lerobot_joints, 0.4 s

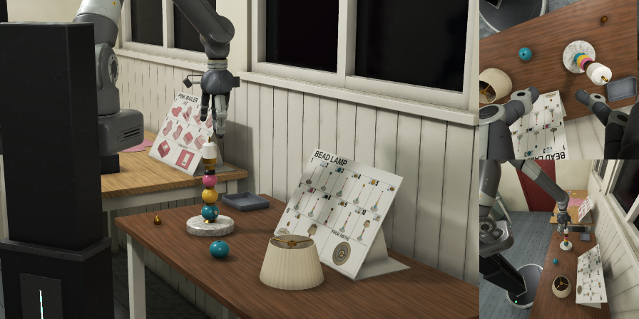R joints -14 32 -30 109 9 52 -75, 566 -99 350, 0 0 -100, 84 54 0, 58, tips 0 -44 176, 30 123 159, 0 37 178, -30 122 159. Torso joints 905. Base. Camera -1378 -1000 749, 90 38 -23, 39 -92 0
{"j1.pos": -13.6, "j2.pos": 32.3, "j3.pos": -30.4, "j4.pos": 108.7, "j5.pos": 8.5, "j6.pos": 52.3, "j7.pos": -75.3, "grip.pos": 38, "thumb_x.pos": 0.0, "thumb_y.pos": -44.5, "thumb_z.pos": 175.6, "index_x.pos": 30.3, "index_y.pos": 123.1, "index_z.pos": 158.6, "middle_x.pos": 0.0, "middle_y.pos": 36.8, "middle_z.pos": 177.6, "ring_x.pos": -30.3, "ring_y.pos": 122.3, "ring_z.pos": 159.2, "t1.pos": 904.6, "forward.pos": 0.0, "left.pos": 0.0, "turn_left.pos": 0.0}

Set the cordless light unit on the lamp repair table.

{"j1.pos": -17.1, "j2.pos": 37.7, "j3.pos": -28.9, "j4.pos": 97.7, "j5.pos": 6.7, "j6.pos": 59.0, "j7.pos": -68.9, "grip.pos": 38, "thumb_x.pos": 0.0, "thumb_y.pos": -42.0, "thumb_z.pos": 176.4, "index_x.pos": 30.3, "index_y.pos": 125.0, "index_z.pos": 156.5, "middle_x.pos": 0.0, "middle_y.pos": 39.1, "middle_z.pos": 178.2, "ring_x.pos": -30.3, "ring_y.pos": 124.7, "ring_z.pos": 156.8, "t1.pos": 904.5, "forward.pos": 0.0, "left.pos": 0.0, "turn_left.pos": 0.0}
